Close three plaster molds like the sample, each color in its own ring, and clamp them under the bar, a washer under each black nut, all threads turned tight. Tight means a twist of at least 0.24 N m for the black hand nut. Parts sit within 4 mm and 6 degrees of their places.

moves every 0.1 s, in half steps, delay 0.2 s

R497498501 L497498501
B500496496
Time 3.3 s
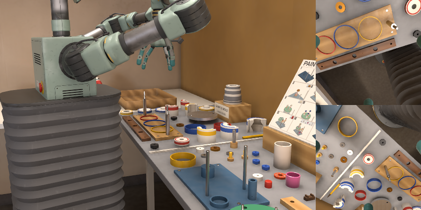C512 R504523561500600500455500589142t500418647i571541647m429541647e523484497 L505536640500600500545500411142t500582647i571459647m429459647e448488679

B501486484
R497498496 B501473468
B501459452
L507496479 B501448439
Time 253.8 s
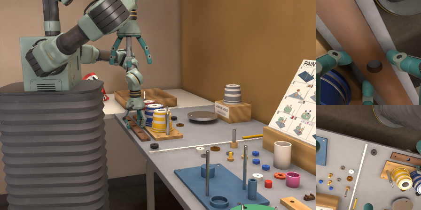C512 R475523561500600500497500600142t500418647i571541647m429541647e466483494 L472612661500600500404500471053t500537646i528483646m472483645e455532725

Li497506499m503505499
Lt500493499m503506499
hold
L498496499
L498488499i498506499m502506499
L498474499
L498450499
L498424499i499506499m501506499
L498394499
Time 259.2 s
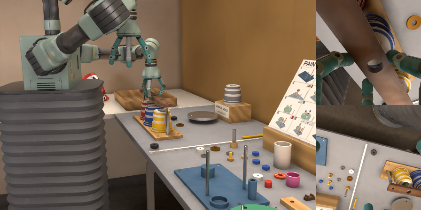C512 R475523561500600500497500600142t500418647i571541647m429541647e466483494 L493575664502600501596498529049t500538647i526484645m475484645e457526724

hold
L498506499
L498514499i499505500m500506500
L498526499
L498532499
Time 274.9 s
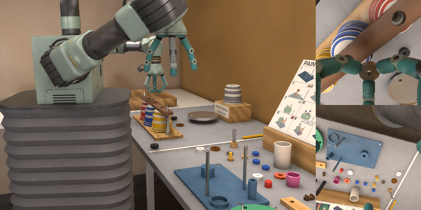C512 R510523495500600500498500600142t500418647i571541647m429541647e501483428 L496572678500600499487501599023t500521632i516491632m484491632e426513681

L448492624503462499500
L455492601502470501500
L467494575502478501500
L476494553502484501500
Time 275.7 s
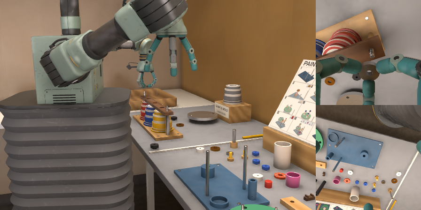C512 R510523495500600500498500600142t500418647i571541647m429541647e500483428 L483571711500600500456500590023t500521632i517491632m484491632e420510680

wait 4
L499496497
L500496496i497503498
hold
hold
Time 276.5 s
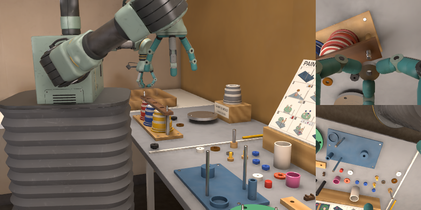C512 R510523495500600500498500600142t500418647i571541647m429541647e500483428 L483571712500600500455499589023t500521632i517491632m484491632e420510680

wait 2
L496508498
L494520499
L491528500
L489528499
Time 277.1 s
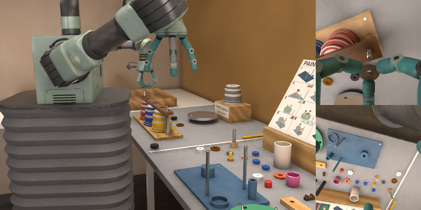C512 R510523495500600500498500600142t500418647i571541647m429541647e500483428 L483572712500600500455499589023t500521632i517491632m484491632e420510680

L489522499
L492516498
L496512498e502510501
L499510497e502514501
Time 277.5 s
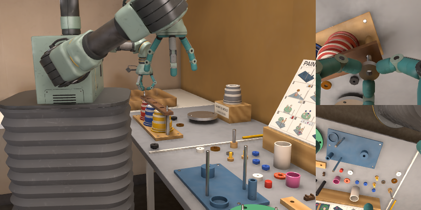C512 R510523495500600500498500600142t500418647i571541647m429541647e500483428 L482576712500600500455499589023t500521632i517491632m484491632e419510680

L499506497e502512501
Le504504500
hold
hold
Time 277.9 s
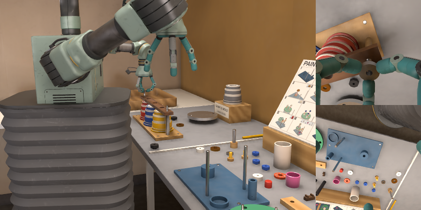C512 R510523495500600500498500600142t500418647i571541647m429541647e501483428 L482578712500600500455500589023t500521632i517491632m484491632e419511680

hold
hold
hold
L498504499
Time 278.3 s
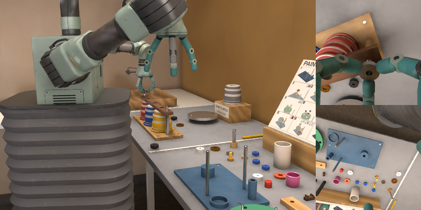C512 R510523495500600500498500600142t500418647i571541647m429541647e500483428 L482578712500600501455499589023t500521632i517491632m484491632e419511680

L496512498498498499500
L497522496
L497526496t500497499i496503497m503502499
L499524497501500498500
L498520499
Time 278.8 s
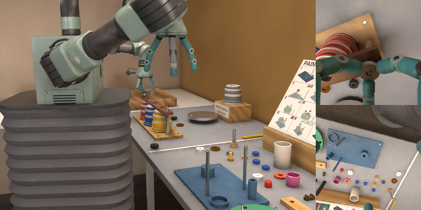C512 R510523495500600500498500600142t500418647i571541647m429541647e500483428 L482580712500600500455500589023t500521632i517491632m484491632e419511680

hold
hold
hold
hold
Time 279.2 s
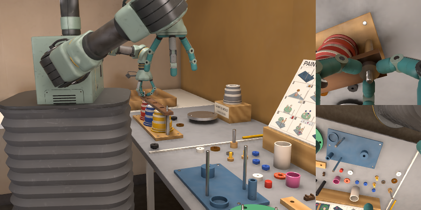C512 R510523495500600500498500600142t500418647i571541647m429541647e500483428 L482584712500600500455500589023t500521632i517491632m484491633e420512680

Lt500498499i497502499
L497496496t500499500i499501500m501501500
Lt500501500i501500500m499500500
L497494496t500502500i502499500m498499500
Lt500504500i503498500m497498500
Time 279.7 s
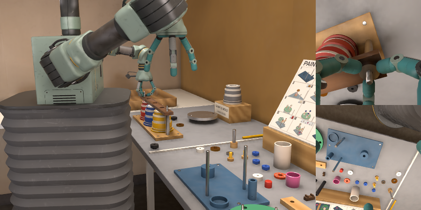C512 R510523495500600500498500600142t500418647i571541647m429541647e500483428 L482584712501600500455500589023t500521632i517491632m484491633e420512680

L498492499t500505500i504498500m496498500
L498488499i504497500m495497500
L498482499m496497500
L496470498
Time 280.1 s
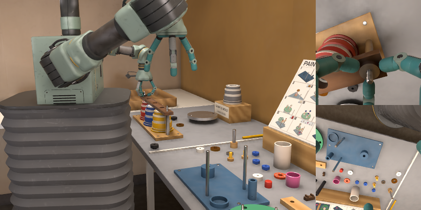C512 R510523495500600500498500600142t500418647i571541647m429541647e500483428 L482584712501600500455500589032t500526633i520489632m480489633e420512680

L496458498
L497446496t500499500
L499440497
L499446497
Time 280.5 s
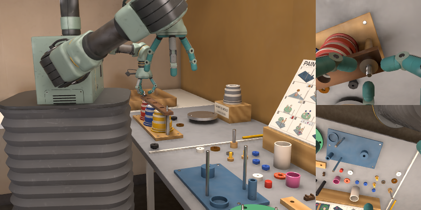C512 R510523495500600500498500600142t500418647i571541647m429541647e500483428 L482580712501600500455500589037t500527633i523487632m477487633e419511680

L499458497
hold
hold
hold
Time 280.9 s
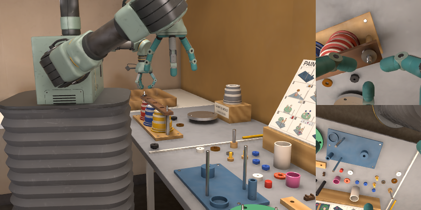C512 R510523495500600500498500600142t500418647i571541647m429541647e500483428 L482573712501600500455500589036t500526633i523487632m477487633e419510680

hold
hold
L509498480500504500500
L520500458500508500500
L539504428500516500500
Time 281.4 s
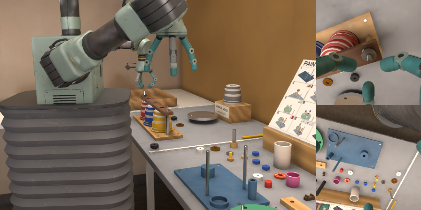C512 R510523495500600500498500600142t500418647i571541647m429541647e500483428 L482572712500600500455500589036t500526633i523487632m477487633e419509680

L553506401500520500500e524518506
L568510377500526500500
L577510360500530500500
L583512349500532500500
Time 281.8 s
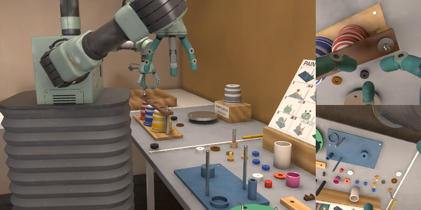C512 R510523495500600500498500600142t500418647i571541647m429541647e500483428 L487573702500600500461500592036t500526633i523487632m477487633e420510680

L585512344500534500500
L586512342500534500500
L585512341500534500500
L585514341498534499500
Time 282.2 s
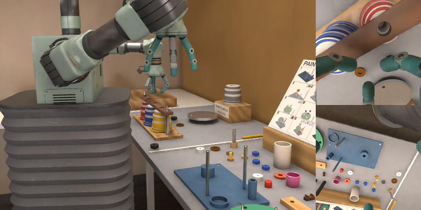C512 R510523495500600500498500600142t500418647i571541647m429541647e501483428 L500575681500600501477499597036t500526633i523487632m477487633e427514681

L585514341498534499500
L586514342498534499500
L586512342500532500500
L586512342500532500500e652542452
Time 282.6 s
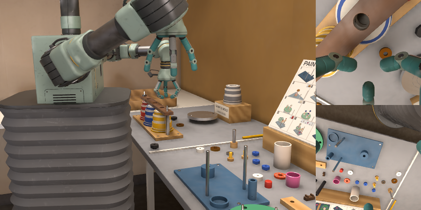C512 R510523495500600500498500600142t500418647i571541647m429541647e501483428 L513578658500600500494500600036t500526633i523487632m477487633e443520680

L585512339500532500500e654534441
L585512339500534500500e653528430
L586512342500534500500e651528417
L586512342500534500500
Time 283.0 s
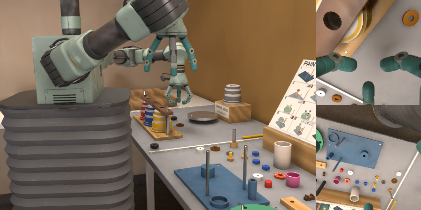C512 R510523495500600500498500600142t500418647i571541647m429541647e501483428 L526580634500600500511500599036t500526633i523487632m477487633e465527674

L586512342499534497500
L585512341499534497500
L585512341499534497500
L586512342500534500500
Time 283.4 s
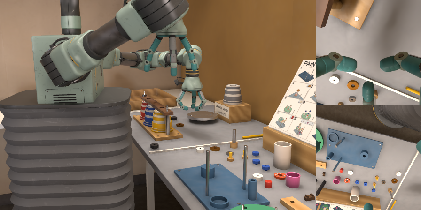C512 R510523494500600500498500600142t500418647i571541647m429541647e501483428 L539582611500600500528500596036t500526633i523487632m477487633e487531662

L585516344500534500500
L584520346500532500500
L581528348499532497500
L575540359499530497500
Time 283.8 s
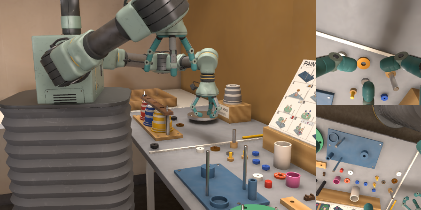C512 R510523494500600500498500600142t500418647i571541647m429541647e501483428 L552585588499600500544500590036t500526633i523487632m477487633e505532644

L567552375499526497500
L552560403499520497500
L537564431499516497500
L520564458
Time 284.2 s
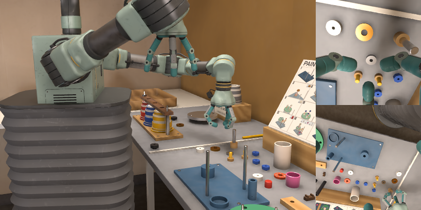C512 R510523494500600500498500600142t500418647i571541647m429541647e501483428 L564591567499600500557500582037t500526633i523487632m477487633e516534622

L510558478
L503548490
L501540498
L500526500500500500500
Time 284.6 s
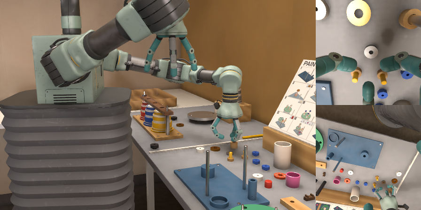C512 R510523494500600500498500600142t500418647i571541647m429541647e501483428 L568601560500600500561500579037t500526633i523487632m477487633e519539611

hold
hold
hold
hold
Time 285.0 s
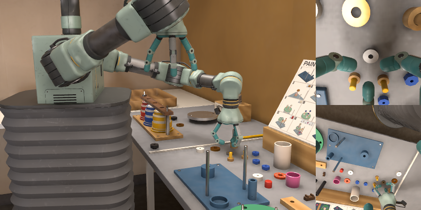C512 R510523494500600500498500600142t500418647i571541647m429541647e501483428 L568605560500600500562500579037t500526633i523487632m477487633e518542610

hold
hold
L496496503
L497496505
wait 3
L497498501
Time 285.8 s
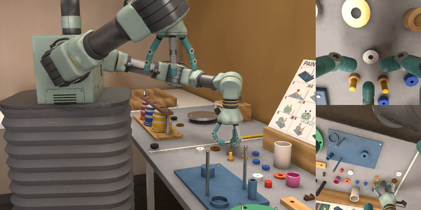C512 R510523494500600500498500600142t500418647i571541647m429541647e501483428 L568605560500600500562500579037t500526633i523487632m477487633e518542610

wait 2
L501516503
L503532506
L503544506
L502546505
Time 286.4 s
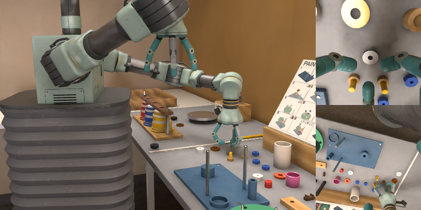C512 R510523494500600500498500600142t500418647i571541647m429541647e501483428 L568606560500600500562500579037t500526633i523487632m477487633e518542610

L499540502
L499534502
L497524501
L496518503
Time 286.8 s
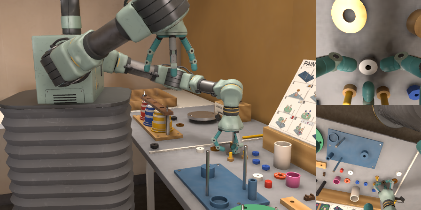C512 R510523494500600500498500600142t500418647i571541647m429541647e501483428 L569613561500600500562500579037t500526633i523487632m477487633e517546609

hold
L497504501
hold
hold
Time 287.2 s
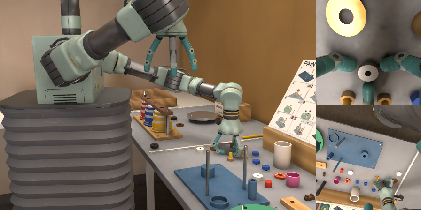C512 R510523494500600500498500600142t500418647i571541647m429541647e501483428 L569616561500600500562500579036t500526633i523487632m477487632e517548608

Lt500496500i497502500m503502500
L497500501t500495500i496502500m504502500
hold
Lt500497500i496502500m504502500
Li496502501m504502501
